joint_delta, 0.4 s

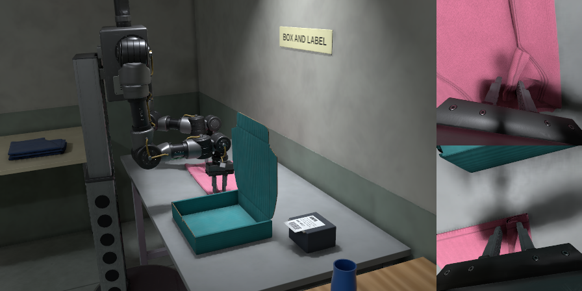R joints -3 1 -12 98 2 -99 92, 372 -201 26, -6 -1 -100, -99 -14 6, 32. L joints 5 -5 -25 87 34 -98 -120, 400 109 26, -9 -8 -99, -93 37 6, 32. Torso joints 933. Base. Camera 22 -1912 781, 19 93 -30, 98 -22 -4

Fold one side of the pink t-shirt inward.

R437518492558506617506500 L483583331563556593626500 B500500500
